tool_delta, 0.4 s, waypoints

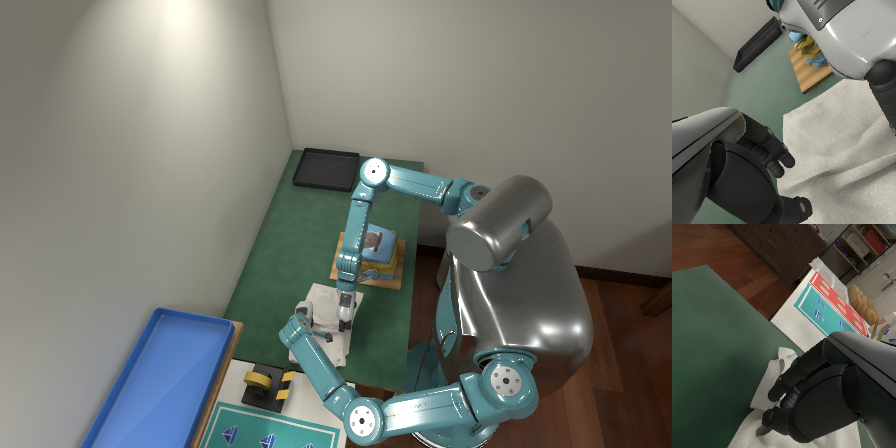R -21 1151 497, -1 100 -5, -24 -5 -97, 8, tips 15 36 124, 21 58 126, 4 59 125. L -146 1127 490, 0 100 4, 6 4 -100, 33, tips 15 -23 125, 21 -71 125, 4 -71 126. Base. Camera 1195, -4 78 62, 100 5 0

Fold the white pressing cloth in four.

R500499504504500500532t500484500i500516500m500516500 L500500500500500500501t500500500i500500500m500500500 B500500500
